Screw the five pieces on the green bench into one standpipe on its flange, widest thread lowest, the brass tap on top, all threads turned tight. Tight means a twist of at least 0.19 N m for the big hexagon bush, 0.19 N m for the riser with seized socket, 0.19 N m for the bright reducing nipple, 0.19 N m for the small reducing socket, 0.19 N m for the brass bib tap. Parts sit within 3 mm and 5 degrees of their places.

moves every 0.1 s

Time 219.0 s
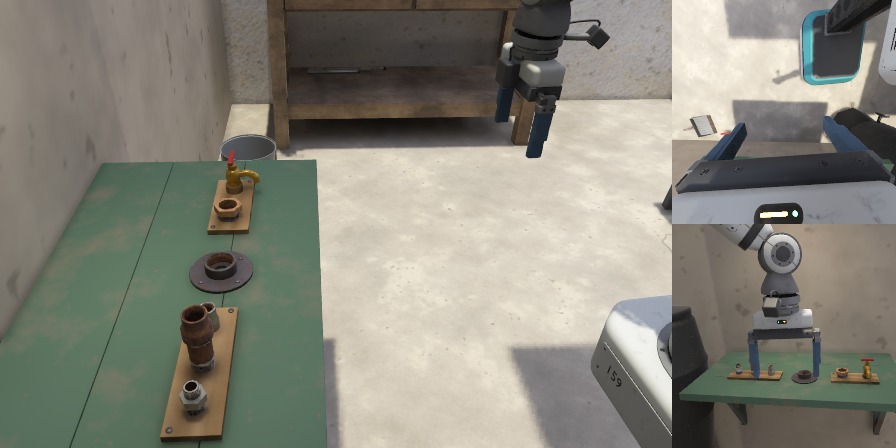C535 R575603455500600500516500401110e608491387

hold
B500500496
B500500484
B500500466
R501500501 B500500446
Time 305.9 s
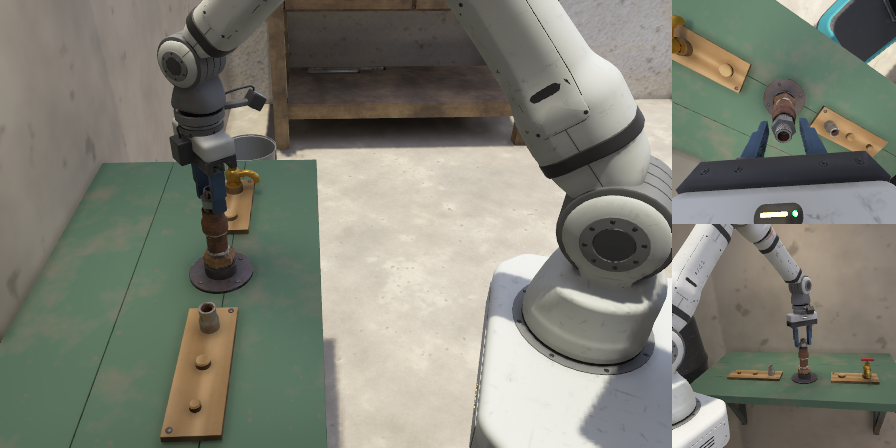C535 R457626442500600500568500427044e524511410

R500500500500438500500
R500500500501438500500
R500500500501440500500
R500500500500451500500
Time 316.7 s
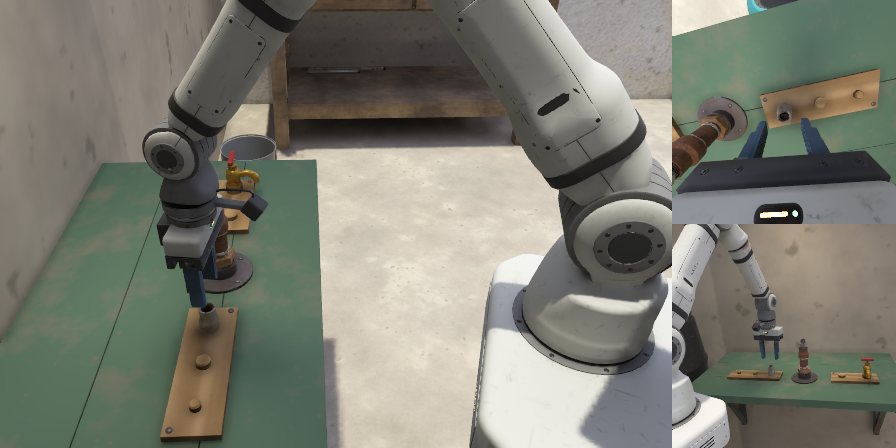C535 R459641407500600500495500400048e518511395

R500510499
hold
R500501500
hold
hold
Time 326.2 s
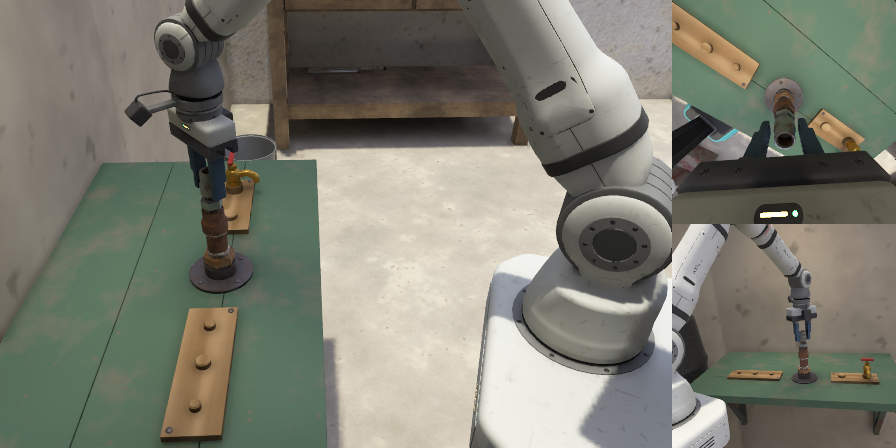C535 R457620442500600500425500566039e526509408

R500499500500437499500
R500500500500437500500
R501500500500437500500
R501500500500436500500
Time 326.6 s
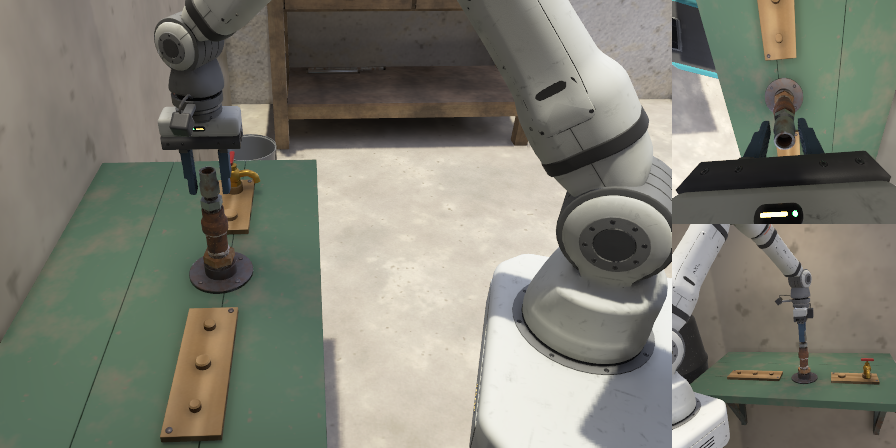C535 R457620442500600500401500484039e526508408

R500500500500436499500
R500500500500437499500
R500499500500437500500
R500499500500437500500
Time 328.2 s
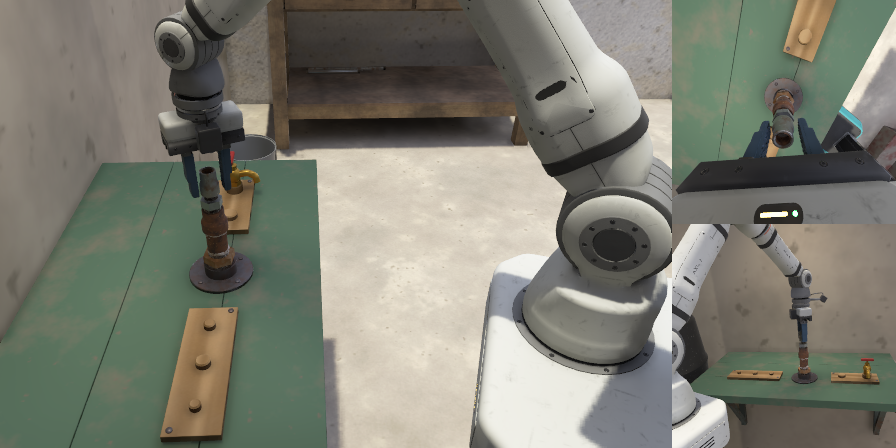C535 R457620442500600500585500553039e526509408

R500500500500464500478
R500499500500481500500
R500499500500493500500
hold
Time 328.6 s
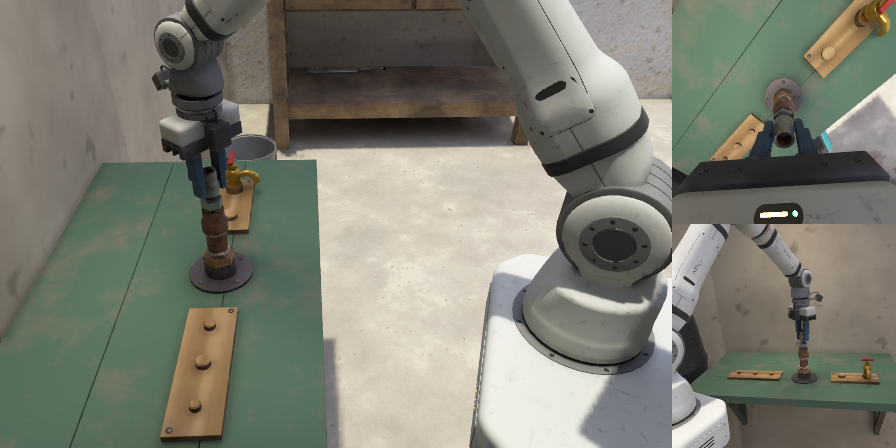C535 R457620442500600500562500578029e526509408

hold
hold
hold
R500500500500518500500
R500500500500537500500
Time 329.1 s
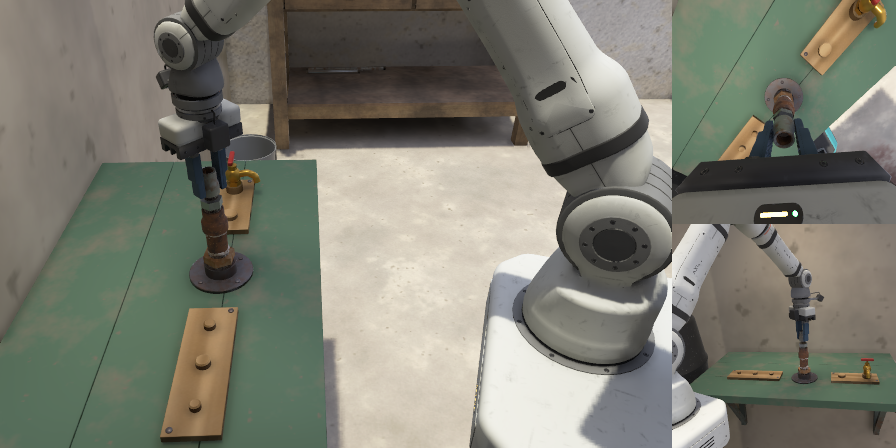C535 R457620442500600500574500567029e526509408

R500500500500552500500
R501500500500558500500
R501500500500562500500
R501500500500563500500
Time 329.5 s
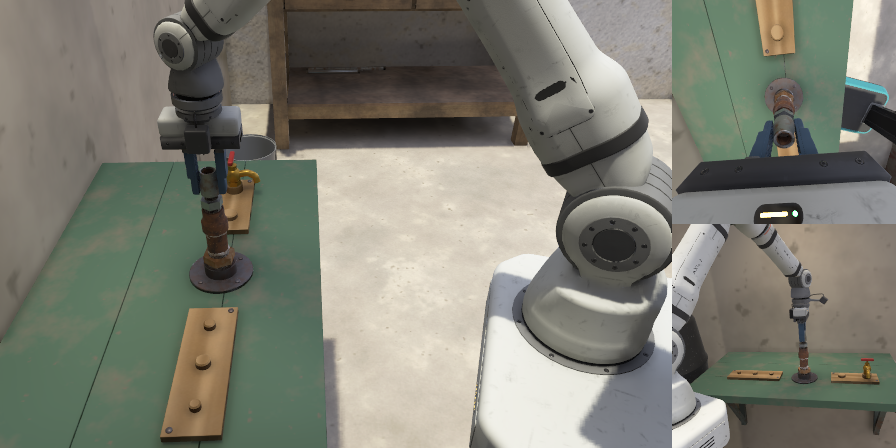C535 R457620442500600500600500493029e526509408

R501500500500563500500
R501500500500563500500
R501500500500564500500
R501500500500564500500
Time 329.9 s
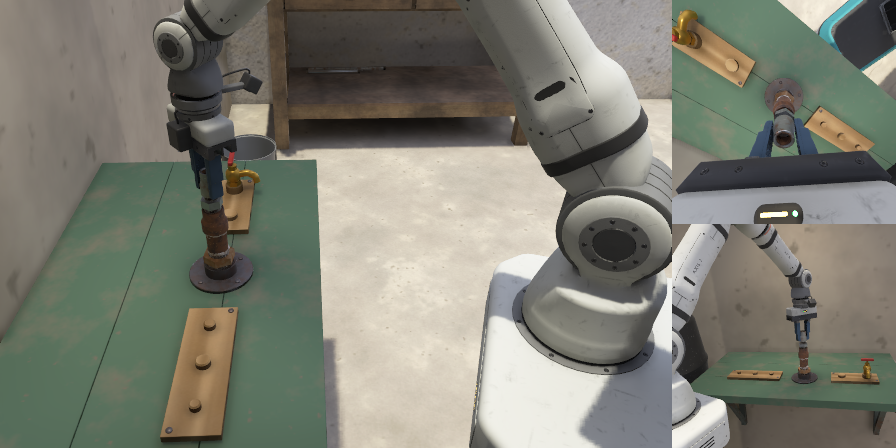C535 R457620442500600500557500418029e526509408

R501500500500564500500
R502500500500563500500
R502500500500563500500
R502500500501563500500
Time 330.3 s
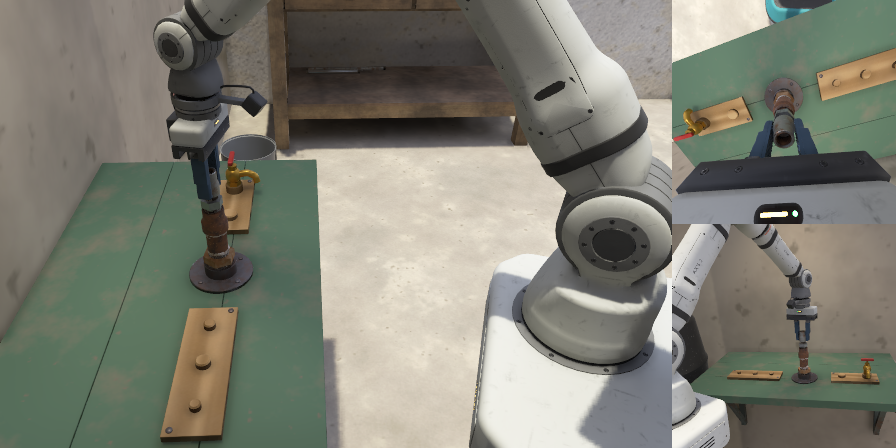C535 R457620442500600500473500404029e526509409

R502500500501564500500
R502500500500564500500
R502500499500563500500
R501500499500563500500
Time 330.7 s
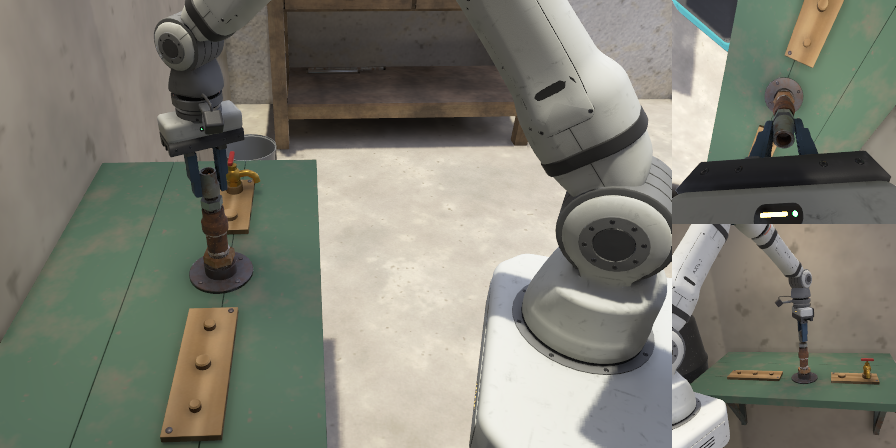C535 R457621442500600500408500460029e526509408

R501500499500563500500
R501500499500564500500
R501500499500563500500
R501500499500563501500
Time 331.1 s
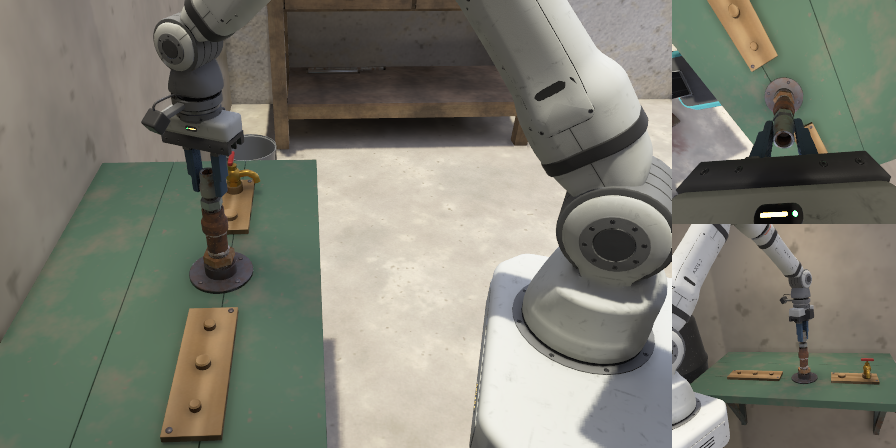C535 R457621442500600500411500546029e526509408

R501500499500563501500
R500500499500564500500
R500500499500564500500
R500500499500561501500
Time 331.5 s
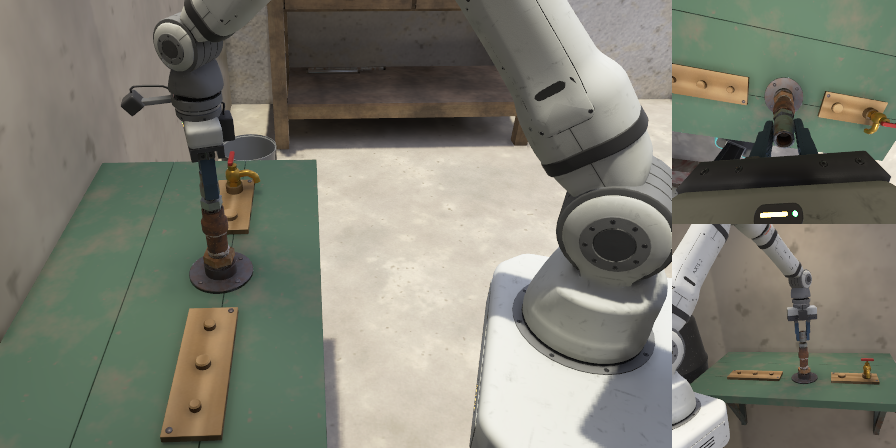C535 R457621442500600500480500598029e526509409

R500500500500550501500
R500500500500535500510
R500500500500519500500
hold
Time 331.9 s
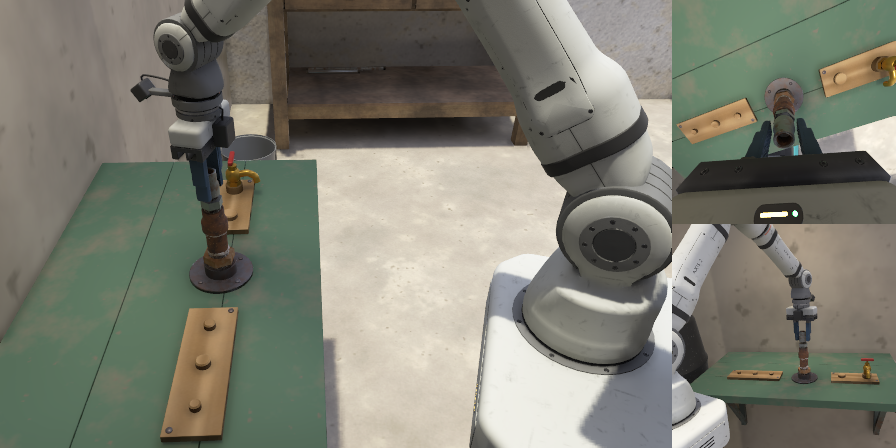C535 R457621442500600500523500597039e526509409

hold
hold
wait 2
R500499500500482500500
R500499500500464500500
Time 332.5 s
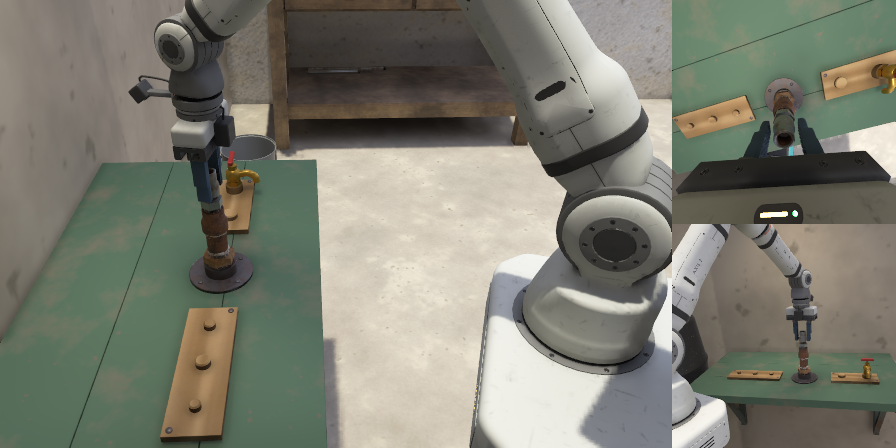C535 R457621442500600500507500600039e526509409

R500500500500449500500
R501500500500442500500
R501500500500437500500
R500499500500436500500
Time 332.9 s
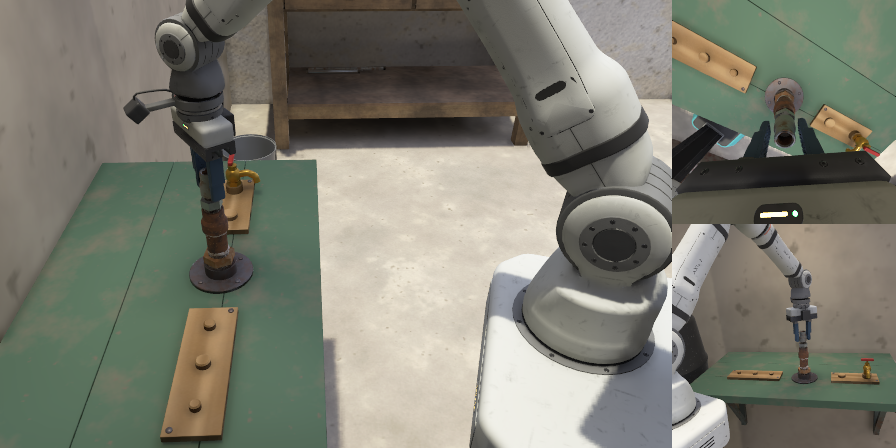C535 R458621442500600500432500574039e526509409

R500500500500437500500
R500500500500437500500
R500500500501437500500
R500499500501437500500
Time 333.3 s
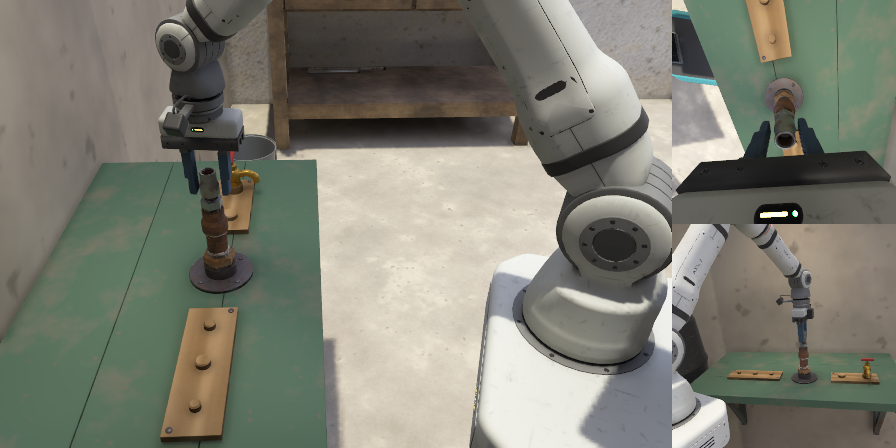C535 R457621442500600500400500495039e526509408

R500499500500437499500
R500500500500436499500
R500500500500436499500
R501500500500437500500
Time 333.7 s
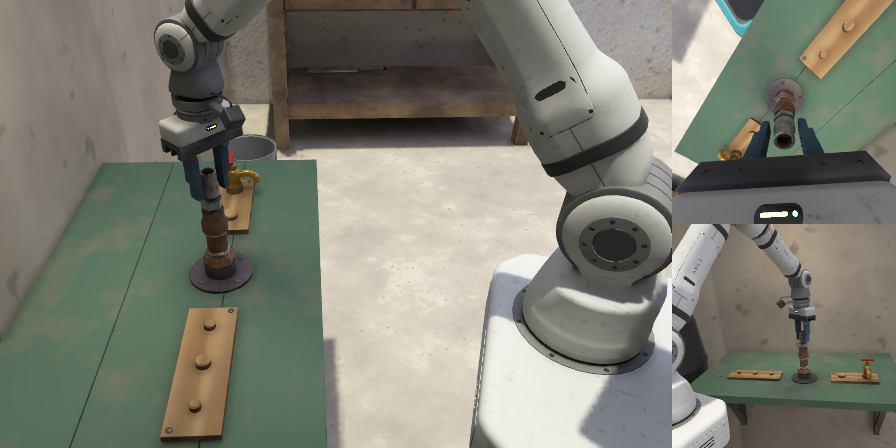C535 R457621442500600500441500419039e526509408

R500500500500437500500
R500500500500437500500
R500500500500437500500
R500499500500437500500
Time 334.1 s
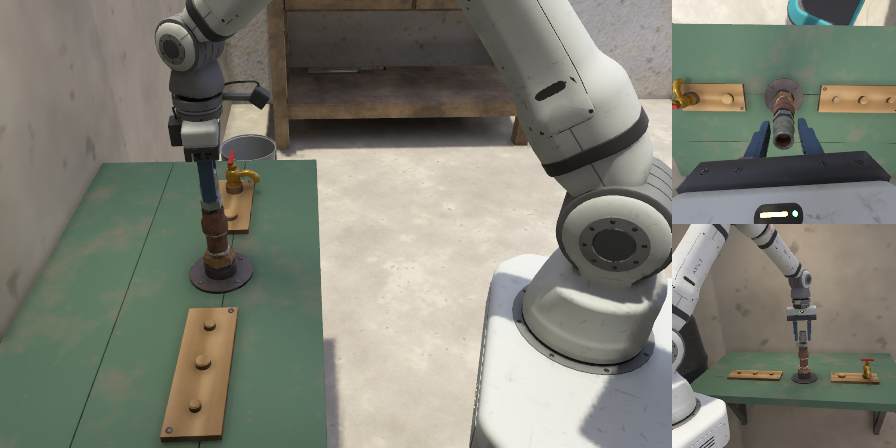C535 R457621442500600500525500403039e526509409

R500500500501437500500
R500500500501436500500
R500500499501436499500
R500499500500437499500
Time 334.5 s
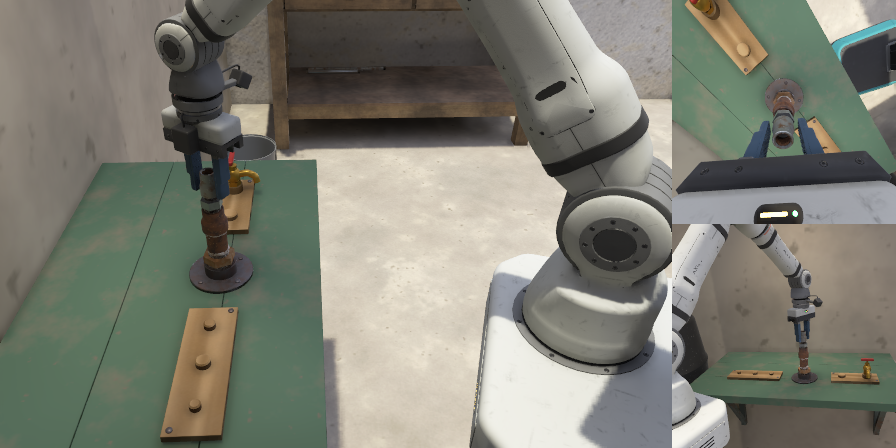C535 R457621442500600500591500459039e526509408

R500500500500437499500
R501500500500437500500
R501500500500437500500
R500499500500439500500
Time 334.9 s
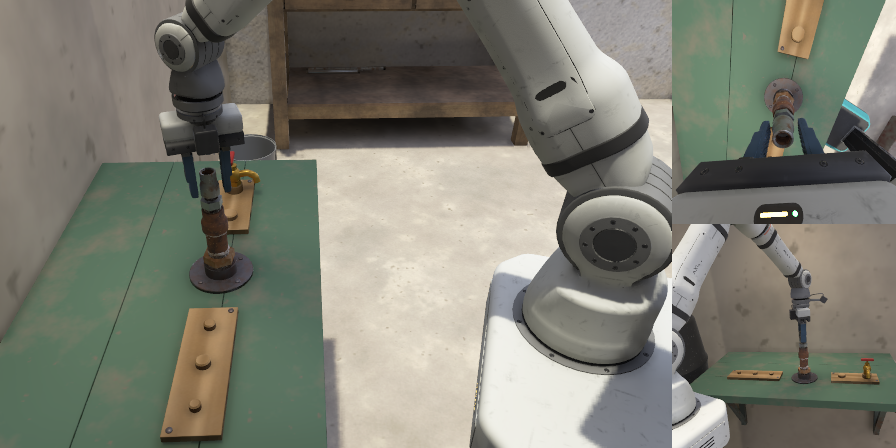C535 R457621442500600500590500544039e526509408

R500500500500450500500
R500500500500464500478
R500500500500481500500
hold
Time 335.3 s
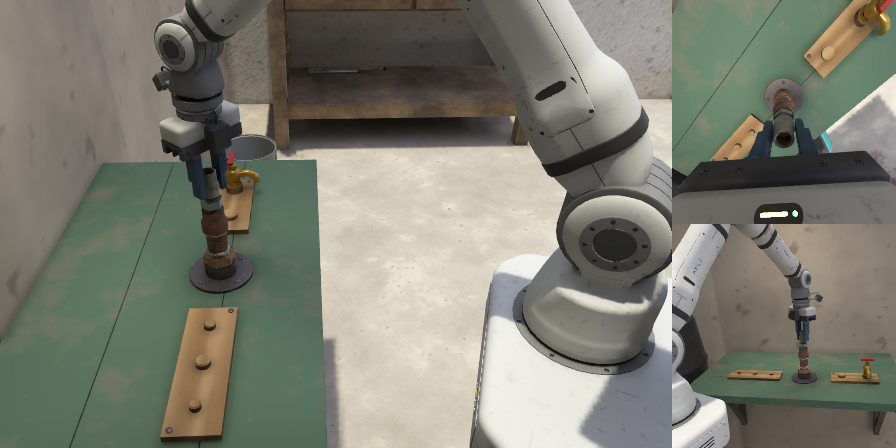C535 R457621442500600500563500578029e526509408

hold
hold
R500500500500500500500
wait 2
R501500500500518500500
R501500500500536500500
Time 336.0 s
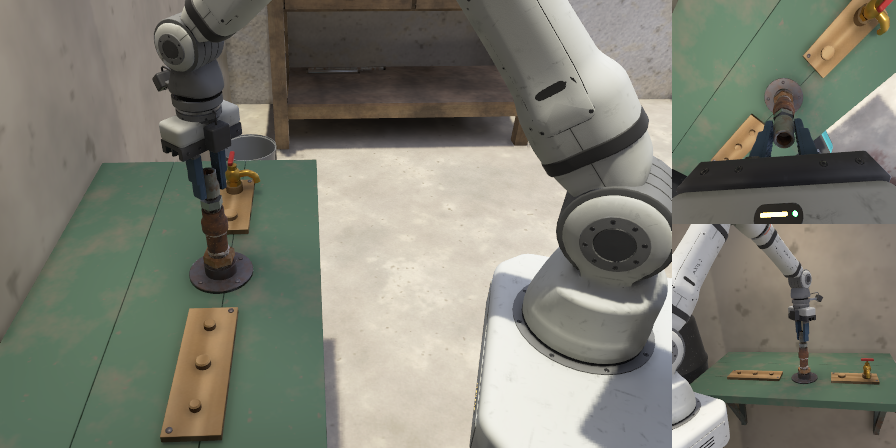C535 R457621442500600500568500573029e526509408

R500500500500551500500
R500500500500559500500
R501500500500563500500
R501500500500563501500
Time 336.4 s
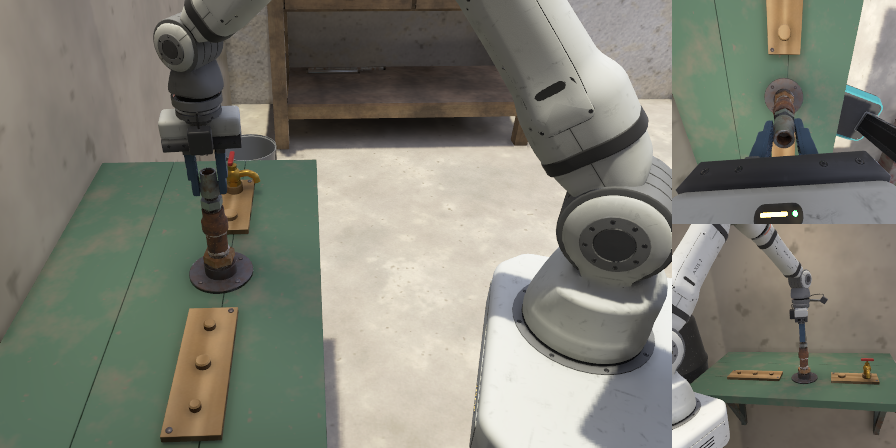C535 R457621442500600500600500503029e526509408

R501500500500563501500
R501500501500563500500
R501500500500564500500
R501500500500564500500
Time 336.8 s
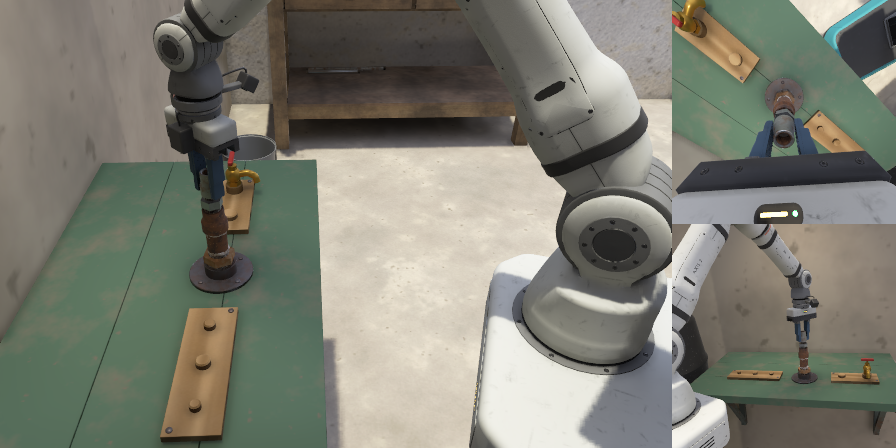C535 R457621442500600500566500425029e526509408

R501500500500563500500
R502500500500563500500
R502500500500563501500
R502500500500564501500
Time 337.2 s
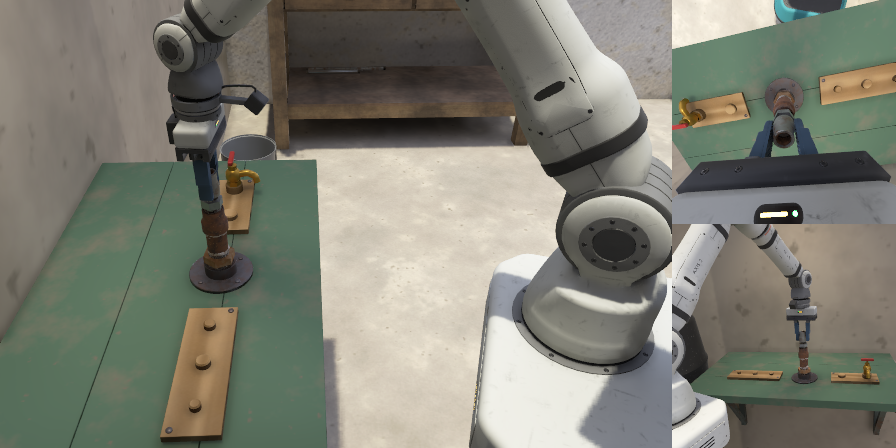C535 R457621442500600500484500401029e526509408

R502500500500564500500
R502500499499563500500
R502500499499563500500
R501500499499563500500
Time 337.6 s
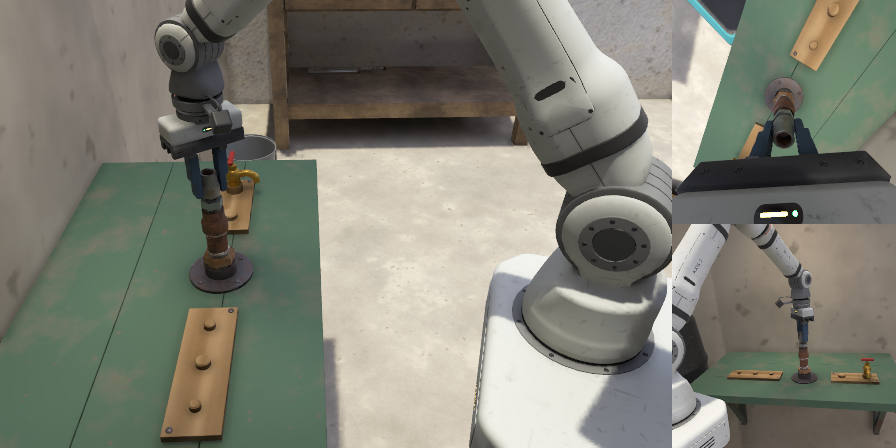C535 R457621442500600500413500450029e526509408

R501500499500564500500
R501500499500564500500
R501500499500563501500
R501500499500563501500
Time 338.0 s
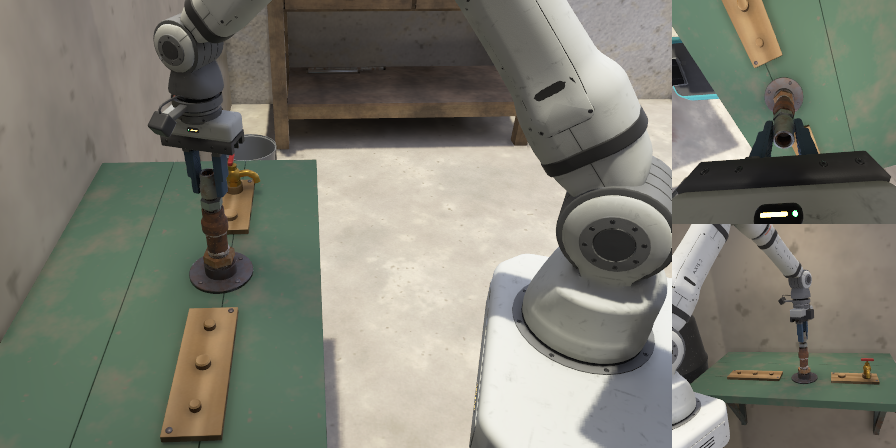C535 R457621442500600500407500536029e526509408

R501500499500563501500
R500499499500564501500
R500499499500564501500
R500499499500561501500
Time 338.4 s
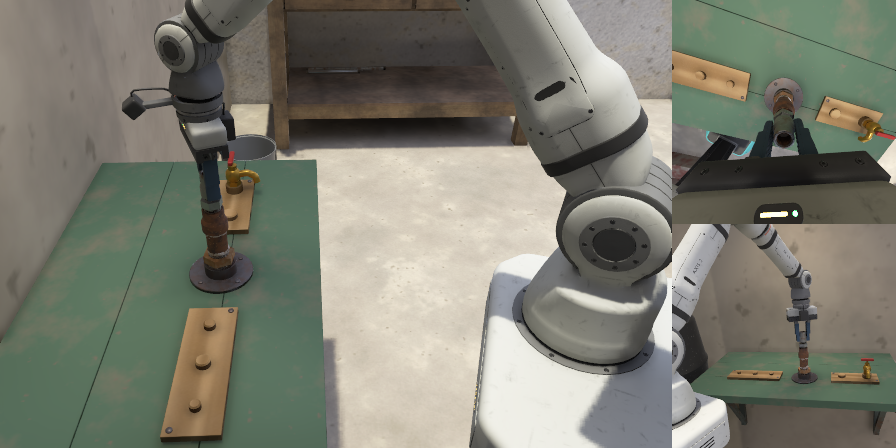C535 R457621442500600500470500595029e526509408

R500499500500549501500
R500499500500535500510
R500499500500519500500
hold
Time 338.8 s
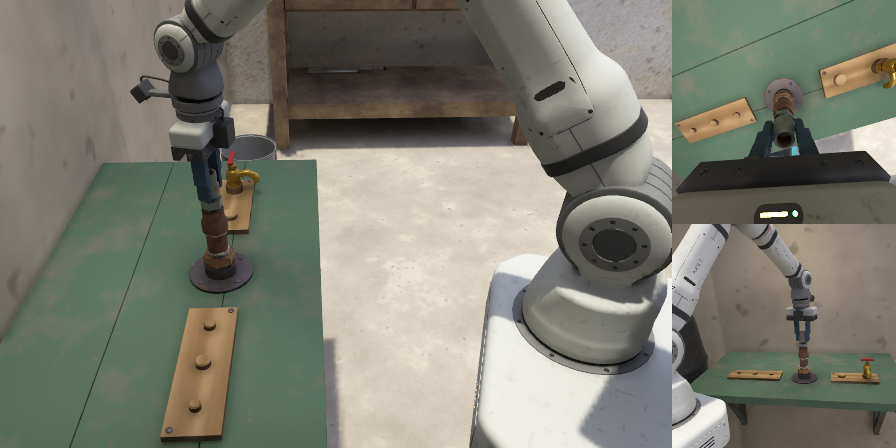C535 R457621442500600500522500598035e526509409

hold
R501500500500500500500
hold
R500500500
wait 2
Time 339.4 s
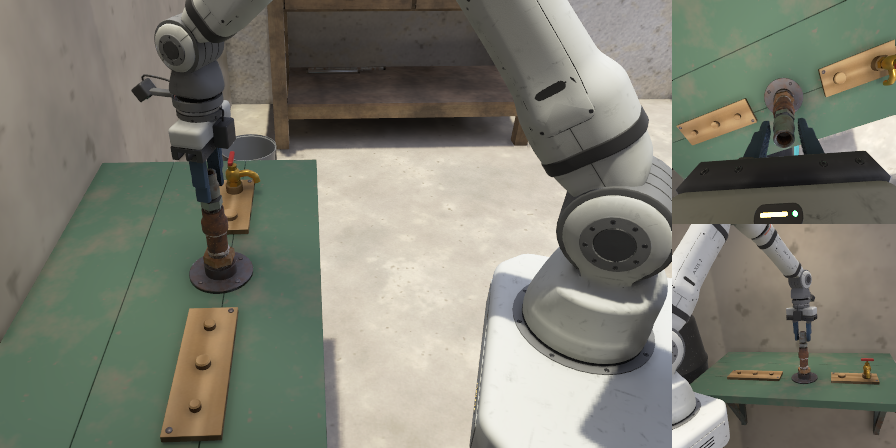C535 R457621442500600500523500597039e526509409

hold
R500500500500486500500
R500500500500470500500
R500500500500458500500
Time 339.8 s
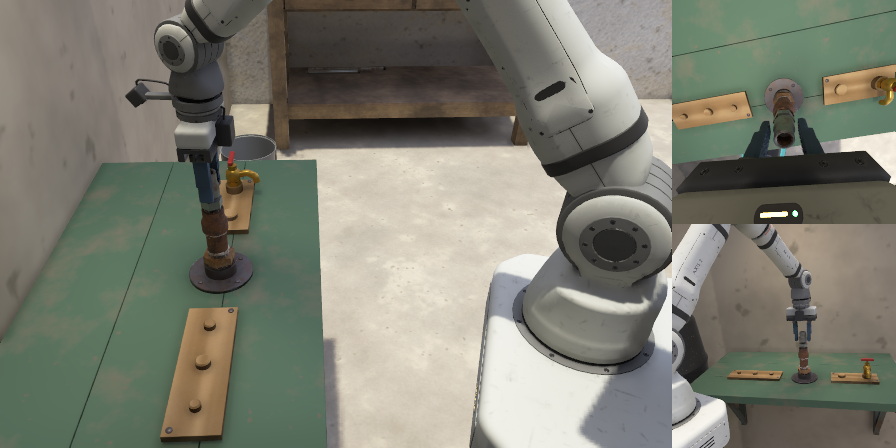C535 R457621442500600500497500600039e526509409

R500500500500452500500
R500500500500449500500
R500500500500449500500
R500500500500449500500
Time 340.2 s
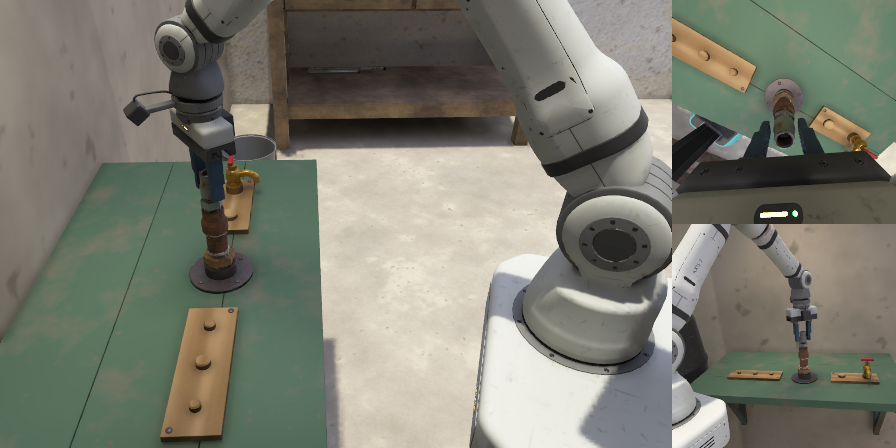C535 R457621442500600500433500574039e526509409

R500499500500448499500
R500499500500448499500
R500500500500450500500
R501500500500460500500
